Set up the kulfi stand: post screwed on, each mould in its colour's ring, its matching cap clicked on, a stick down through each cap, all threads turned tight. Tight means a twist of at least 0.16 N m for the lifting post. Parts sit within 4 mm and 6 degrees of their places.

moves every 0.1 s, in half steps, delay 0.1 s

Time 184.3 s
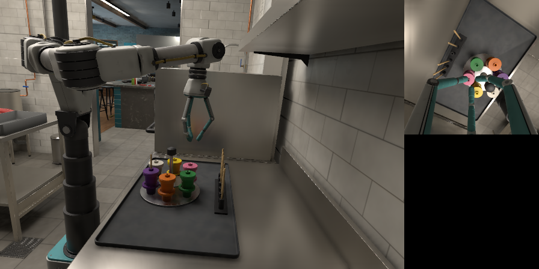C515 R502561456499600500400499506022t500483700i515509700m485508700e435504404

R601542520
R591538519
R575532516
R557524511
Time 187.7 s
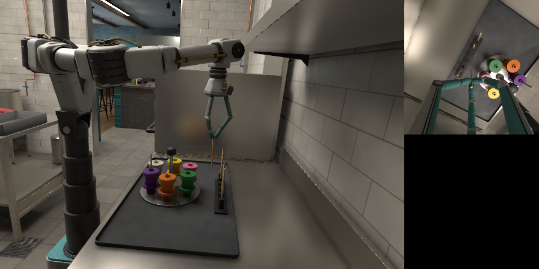C515 R510557464501600500400501505003t500492699i506504700m492505700e440501411

R382466531e463492454
R379476525
R377482517
R376494509
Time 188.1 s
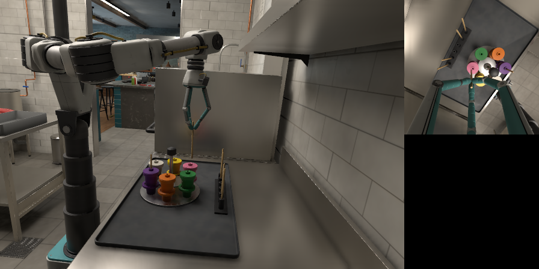C515 R491552468501600500400501505003t500492699i506504700m492505700e434500402

R376500503
R382504501
R394504500
R412504501
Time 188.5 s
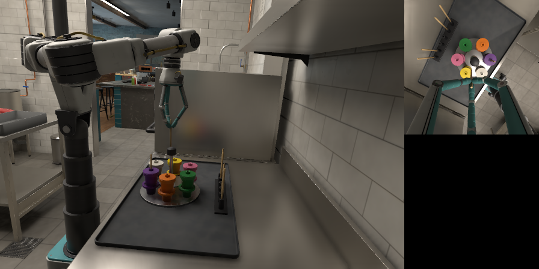C515 R471553468501600500400501505003t500492699i506504700m492505700e426501395

R432502502
R458500504
hold
hold
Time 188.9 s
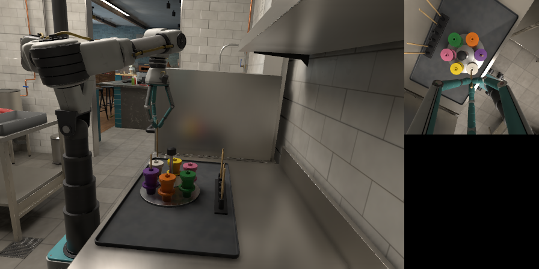C515 R462553468500600500400500505003t500492699i506504700m492505700e422502392

R498498502
hold
R498498502
R498502502
R500512500504500504500
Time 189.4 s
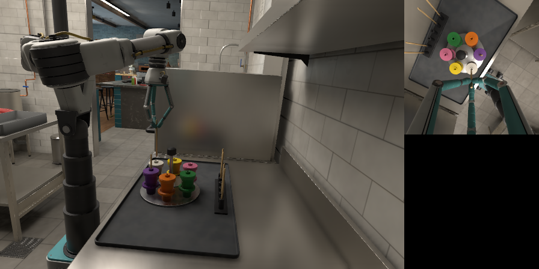C515 R462554468500600500400500505003t500492699i506504700m492505700e422502392

R500518498
R500522498504500504500
R500522500
R498524502
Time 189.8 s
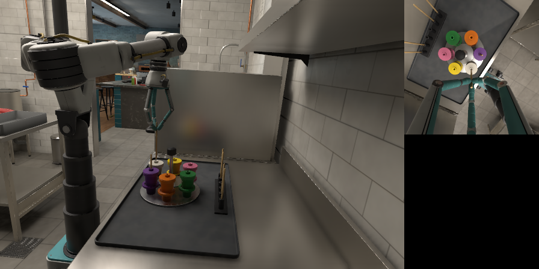C515 R462557467498600503400498505003t500492699i506504700m492505700e421504391

R498520502
hold
hold
hold
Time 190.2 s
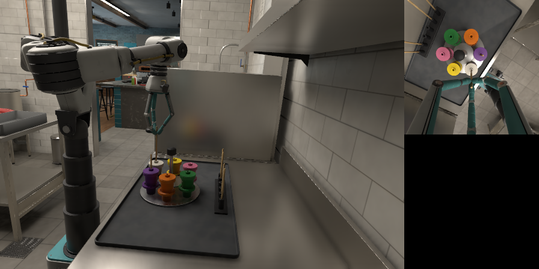C515 R462560467498600503400497505003t500492699i506504700m492505700e420505391

hold
R498522504
R498548502
R498580502
R498594502
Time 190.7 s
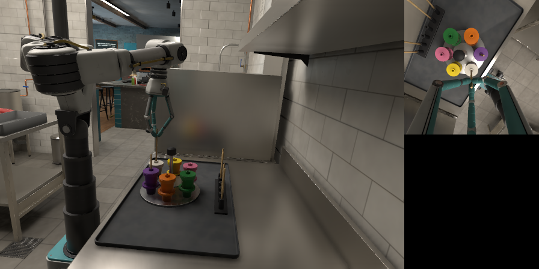C515 R462565467497600503400497505003t500492699i506504700m492505700e420508391

R498588502e483530491
R498570502
R498540502
R496518504
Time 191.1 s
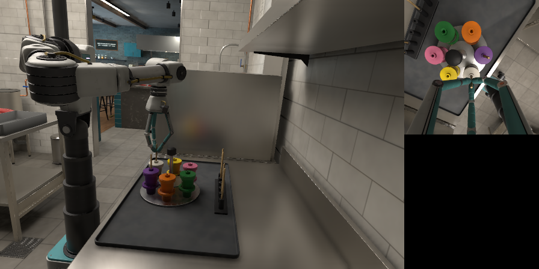C515 R462579467497600503400497505003t500492699i506504700m492505700e418513390

hold
hold
hold
hold
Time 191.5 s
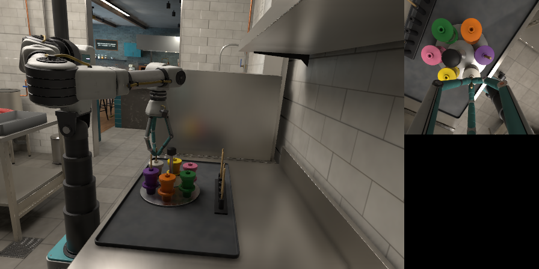C515 R462581467498600503400498505003t500492699i506504700m492505700e418513390

hold
R498500502
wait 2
Rt500501500i499500500m502499499
R498500502500498500500t500499500i500500501m500500501
Ri501500500m499501500
R498498502t500498500i501501500m498501500
R498488502t500498500i502501499m498501499
R498474502t500496500i505503500m497502500
